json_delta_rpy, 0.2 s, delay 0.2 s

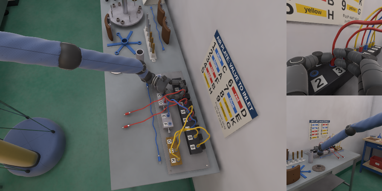R 297 -1291 72, -37 -93 -2, -93 37 -4, 3, tips 0 -16 160, 15 6 159, -15 12 159. Base. Camera -252 -1130 1041, 46 7 -88, 13 -99 -1

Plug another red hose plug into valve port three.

{"arm": {"position": {"x": 1.0, "y": 3.3, "z": 0.0}, "grip": 0.14, "index": {"index_x": 0.0, "index_y": -1.6, "index_z": 0.4}}}
